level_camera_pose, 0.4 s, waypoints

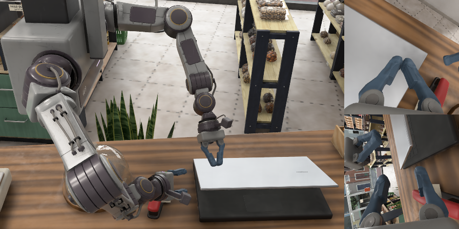R 27 773 819, 61 43 67, 3 82 -57, 40. L 130 758 887, 18 67 -72, -95 -7 -31, 0. Base. Camera 922, 0 55 83, 100 0 0
R507693455561543567503582443040 L533690472518567428405493469000 B500500500

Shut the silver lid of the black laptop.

R506692455559547566503580440040 L533700466519567428405494469000
